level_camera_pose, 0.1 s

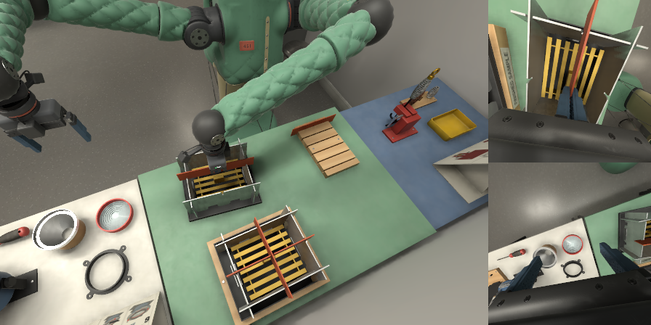R -459 512 341, 0 100 0, 96 0 29, 110. L -73 669 353, 0 100 0, -26 0 97, 3. Camera 810, 2 87 49, 100 -2 0
R385628335500600500596500529110 L482667338500600500474500597003

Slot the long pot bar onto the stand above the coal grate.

L482670338500600500474500597000
